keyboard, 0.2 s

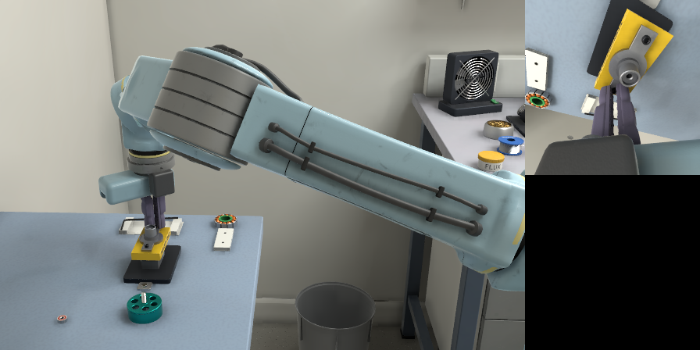R -168 440 842, 0 100 -1, -83 -1 -55, 5. Base. Camera 502, 0 40 92, 100 1 0

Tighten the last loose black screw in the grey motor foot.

> d1 r5 w1 q1 z15
